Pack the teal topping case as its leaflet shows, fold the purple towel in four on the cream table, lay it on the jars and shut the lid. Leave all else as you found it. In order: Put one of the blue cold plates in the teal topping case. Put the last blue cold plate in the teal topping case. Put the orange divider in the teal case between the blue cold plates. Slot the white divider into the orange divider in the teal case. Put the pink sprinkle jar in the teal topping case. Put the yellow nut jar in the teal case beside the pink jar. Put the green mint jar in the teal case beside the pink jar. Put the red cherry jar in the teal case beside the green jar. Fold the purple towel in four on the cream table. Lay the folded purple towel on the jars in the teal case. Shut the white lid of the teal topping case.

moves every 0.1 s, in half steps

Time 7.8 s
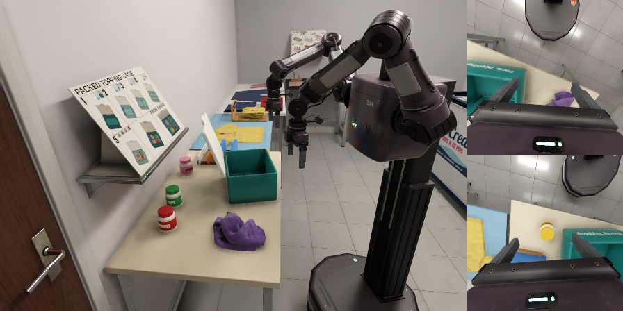C525 R547627604500600500516500401110e618531612 L553627491500600500516500401110e596514439

R502498498 L502498498
L500498492500492500500
L494498482500482500500
L483498466500466500500
L473496453500448500500
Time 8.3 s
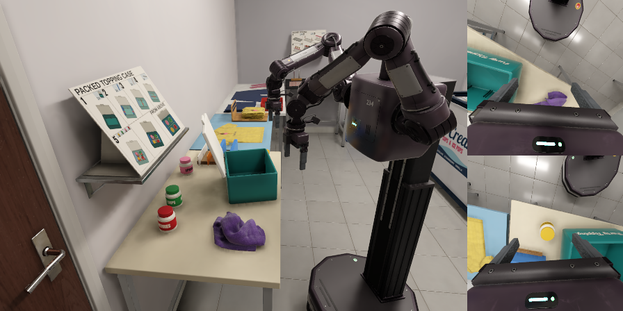C525 R547627604500600500516500401110e618531612 L550626487500600500535500406110e595514437

L469496444500438500500
L469494442500436502500
L469494442500436502500e484522452
L469494442500436500500e482526451
L469496442500436500500e482528451
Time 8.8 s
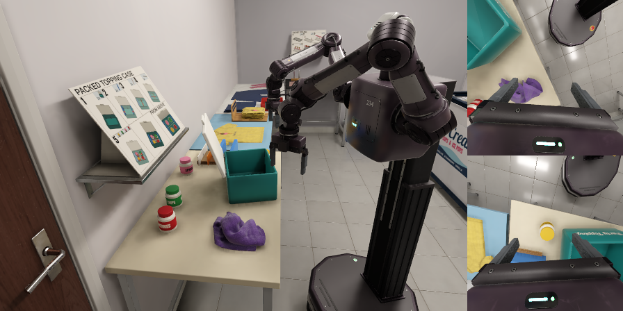C525 R547627603500600500516500401110e618532612 L541625471500600500583500443110e592519424

L470496440500436500500e483530455
L467496442500438500500e481534455
L469494442500438502500e484534460
L469494442500436502500
L469496442500436500500e488530471
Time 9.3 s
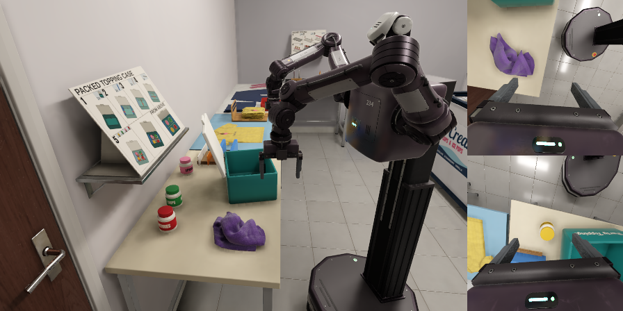C525 R547627603500600500516500401110e618532612 L532624455500600500600500501110e589527411

L469496442498438500500e485532472
L469496444498438500500
L474496451500446500500
L483496466500462502500
L492496480500480502500
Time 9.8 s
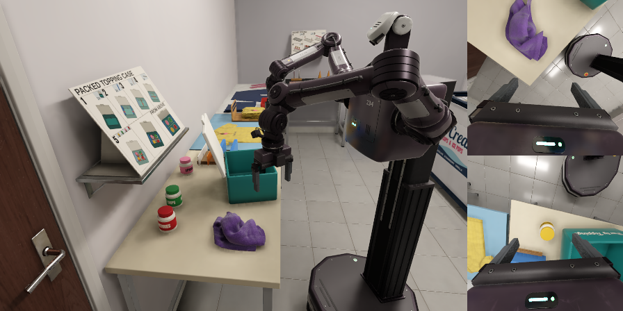C525 R547627603500600500516500401110e618531612 L524623443500600500588500547110e587533406

hold
L502500498500498500500
hold
hold
R502492498 L502494498
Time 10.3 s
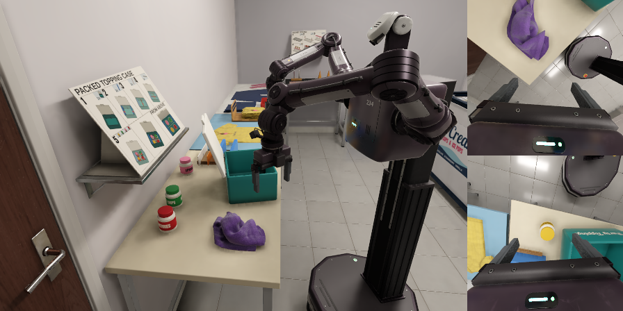C525 R547627604501600500516500401110e618531612 L524623443500600500587500549110e587533405

R504480499e496484501 L505480497e497482503
R504464499e494466501 L505464497e497464503
R505452497e494456499 L504452499e497456505
R505448497e497456497 L504448499e497458505
R502452498e494458499 L502452498e497460505
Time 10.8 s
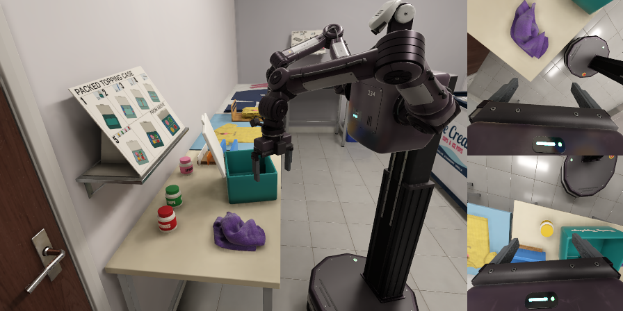C525 R547616603500600500516500401110e618522611 L524612443500600500587500549110e588524406

R500456500e494460501 L500458498e495460505
R502458498e494460501 L500460498e495460505
R502464498e493462503 L502464498e493464503
R502476498e491472504 L504478499e493472503
Re491488502 Le493488503
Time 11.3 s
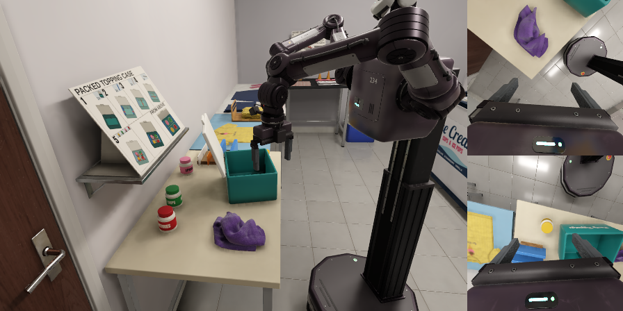C525 R547607604500600500516500401110e618512612 L524604443500600500587500549110e588513406

hold
L502498498
hold
hold
B502499499
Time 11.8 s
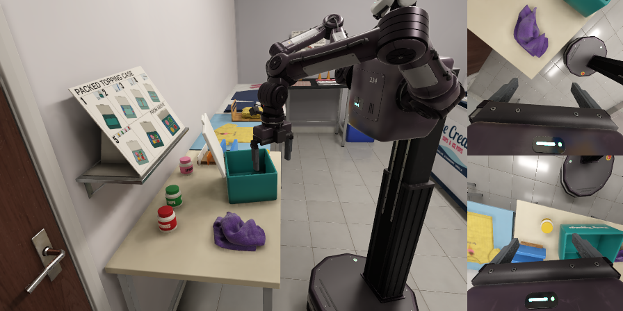C525 R547607604500600500516500401110e618512612 L524604443500600500587500549110e588513405

B508494496
B517486492
B526478488
B534472484
B540468481
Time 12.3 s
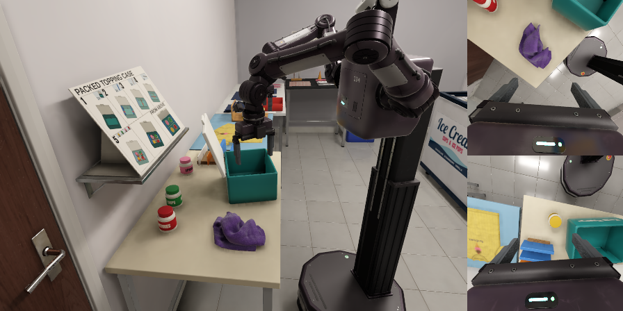C525 R537607616500600500511500401110e609512620 L508604456500600500589500545110e572513415

R501502504 B544465479
B546463478
B545463478
B542465479
B538469481
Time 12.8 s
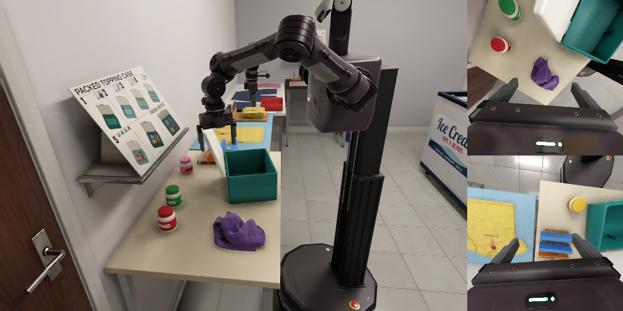C525 R520608641500600500503500400110e593512639 L477604485500600500593500537110e539513437

B533474484
B525480488
B516487493
hold
hold
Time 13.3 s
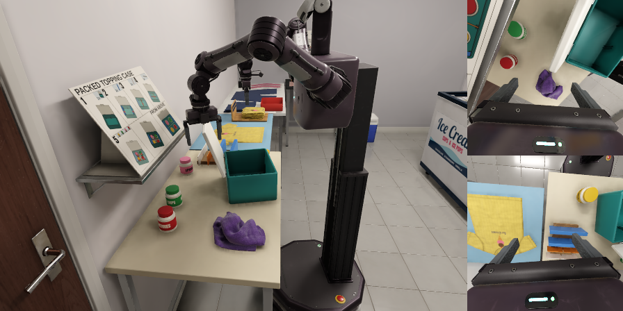C525 R514608651501600500500500400110e586512648 L466604497500600500594500534110e524513448

hold
hold
hold
hold
hold
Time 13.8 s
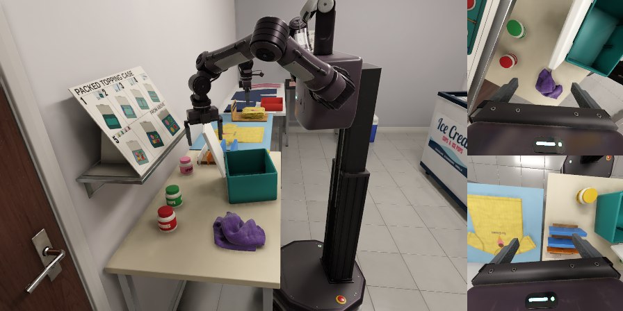C525 R514608651501600500500500400110e586512648 L467604496500600500594500535110e524513449

hold
hold
hold
hold
hold
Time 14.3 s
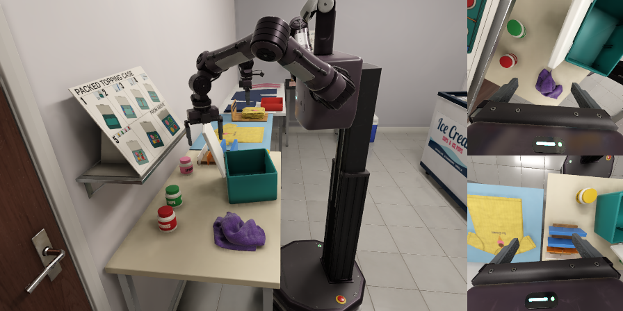C525 R515607651500600500500500400110e586512648 L467604496500600500594500535110e524513449

R502504502498500502500
R505506503
R510508502495498503500e506518511
R510512502495498505500e511528517
R510520502493498505500e510532519
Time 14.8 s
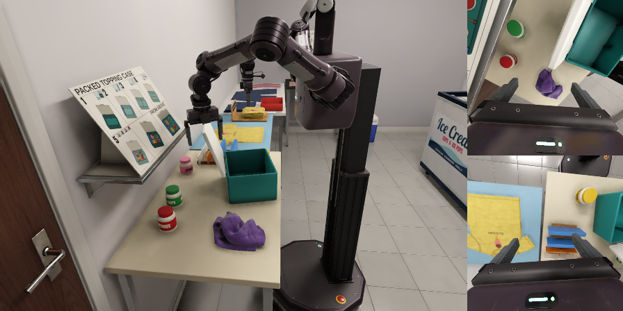C525 R516610652498600496501496400110e589515650 L467604496500600500594500535110e524513449

R510526502491496504500e510536521
R508530500491494504500e511542523
R508536493490492506500e511548523
R505540487489488506500e509556524
R502544480489486506500e503562525
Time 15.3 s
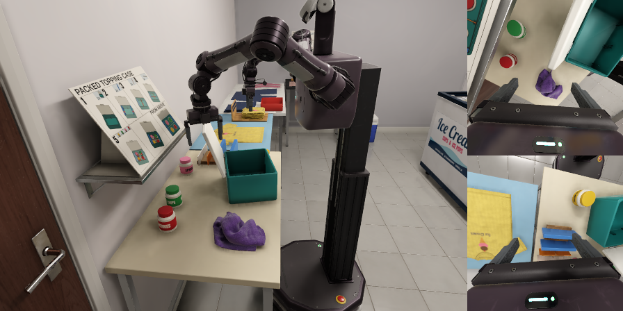C525 R517621651494599485510486402110e593527656 L467604496500600500594500535110e524513449

R498548473488484508500e499562522
R493550464488480508500e491564521
R489552457489476506500e483566521
R484550452490472506500e473568519
R481548447492468507500e468562516
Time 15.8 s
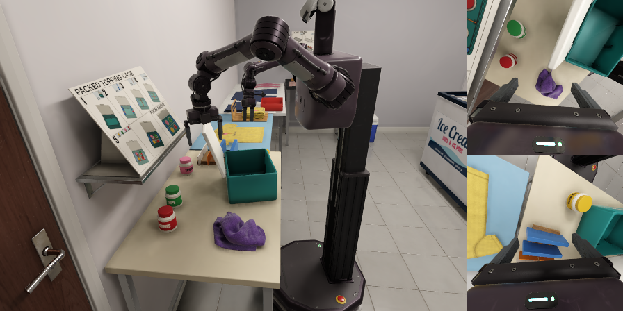C525 R513635640493596473533477408110e591544661 L467604496500600500594500535110e524513449

R478544442492466507500e459554512
R476538440494464507500e453550510
R473532443498462508500e445542507
R473528447502458509500e442530502
R476524452505458507500
